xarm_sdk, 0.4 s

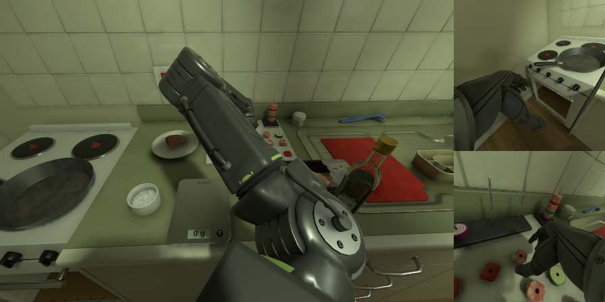R 399 -684 55, 40 -9 -91, -24 -97 0, 34, tips 12 7 105, 12 71 105, 5 37 62, -9 34 55, -18 33 50. L 460 295 210, 9 -46 -88, -98 -18 0, 72, tips 13 3 104, 18 -82 105, 4 -82 105, -11 -82 102, -23 -83 89. Base. Head -58 40. Camera 99 -72 498, 41 -65 -64, -85 -53 0
right.set_servo_cartesian([399.5, -684.3, 54.7, -179.7, -24.0, -14.1])
right.set_gripper_position(363)
right.move_thumb(12.2, 7.0, 104.6)
right.move_index(12.0, 71.1, 105.5)
right.move_middle(5.2, 36.8, 62.4)
right.move_ring(-8.5, 34.2, 55.2)
right.move_little(-18.0, 33.1, 49.7)
left.set_servo_cartesian([460.0, 294.7, 210.4, -179.9, -28.1, -79.7])
left.set_gripper_position(763)
left.move_thumb(12.7, 3.0, 104.2)
left.move_index(18.0, -82.0, 104.9)
left.move_middle(3.6, -82.0, 105.2)
left.move_ring(-10.9, -82.1, 102.0)
left.move_little(-23.2, -82.5, 88.7)
base.move(0.0, 0.0, 0.0)
head.move(-57.9, 39.9)

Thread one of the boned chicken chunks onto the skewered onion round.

right.set_servo_cartesian([401.6, -685.7, 42.8, -179.7, -23.9, -14.2])
right.set_gripper_position(328)
right.move_thumb(12.2, 10.0, 104.6)
right.move_index(12.0, 68.1, 105.5)
right.move_middle(5.2, 36.8, 62.5)
right.move_ring(-8.6, 34.3, 55.3)
right.move_little(-17.4, 33.2, 49.1)
left.set_servo_cartesian([458.9, 294.4, 211.0, -179.8, -28.2, -79.7])
left.move_index(18.1, -81.8, 104.9)
left.move_middle(3.6, -82.6, 105.2)
left.move_little(-23.1, -82.7, 88.6)
head.move(-57.8, 39.9)
